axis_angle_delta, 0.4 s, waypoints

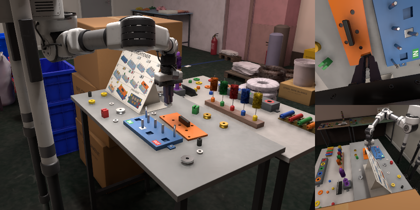R 635 -103 107, 1 0 -100, -100 6 -1, 10. Base. Camera -26 -1035 550, 50 78 -38, 84 -55 0

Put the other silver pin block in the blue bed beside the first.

position: -12.4 -6.1 -0.7; rotation: 0.00 0.11 -0.99 2.6; gripper: 0.0
